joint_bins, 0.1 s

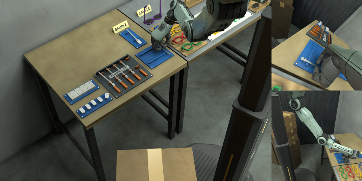R joints 43 33 48 33 -95 -114, 531 -279 4, 0 -2 -100, 35 94 -2, 3, tips 22 41 128, 24 72 131, 8 52 89, -13 48 80. Torso joints 741. Base. Camera -288 944 1324, 43 -50 -75, -80 -60 -5

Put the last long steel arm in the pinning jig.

128 128 128 128 128 128 0 128 130 128 128 125 128 128 128 128 128 128 128 128 128 128 128
